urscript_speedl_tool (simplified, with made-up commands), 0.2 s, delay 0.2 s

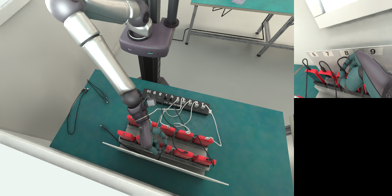R 43 559 66, 75 58 -32, -33 -8 -94, 0, tips 19 36 106, 19 53 108, 7 45 63, -10 43 56, -22 42 51. Base. Camera 754, -5 89 45, 100 6 0

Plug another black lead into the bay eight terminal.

speedl(in_tool([-0.003, -0.001, -0.004, 0.01, 0.34, 0.03]), a=5)
rq_move(255)
set_thumb([0.000, 0.000, 0.000])
set_index([0.000, 0.000, 0.000])
set_middle([0.000, 0.000, 0.000])
set_ring([0.000, 0.000, 0.000])
set_little([0.000, 0.000, 0.000])
set_base([0.000, 0.000, 0.00])
